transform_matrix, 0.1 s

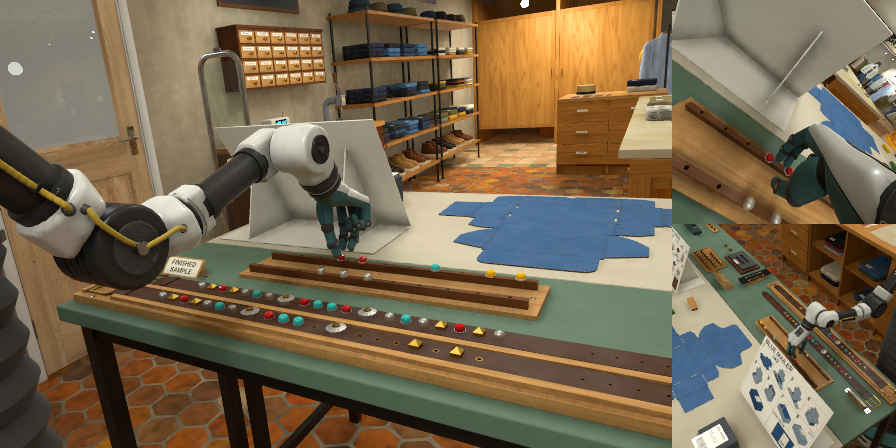R 627 -231 56, 2 0 -100, 100 2 2, 20, tips 15 29 124, 23 65 125, 6 65 125, -10 40 66, -21 39 59. Base. Camera -109 -705 343, 81 53 -27, 52 -85 -10
matrix: -0.017 1.000 0.022 0.627 1.000 0.017 -0.002 -0.231 -0.002 0.022 -1.000 0.056; gripper: 0.020; thumb: 0.015 0.029 0.124; index: 0.023 0.065 0.125; middle: 0.006 0.065 0.125; ring: -0.010 0.040 0.066; little: -0.021 0.039 0.059
base: 0.000 0.000 0.000

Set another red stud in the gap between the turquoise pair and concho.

matrix: -0.012 0.999 0.030 0.648 1.000 0.013 -0.005 -0.226 -0.005 0.030 -1.000 0.051; middle: 0.006 0.064 0.125; little: -0.022 0.039 0.059
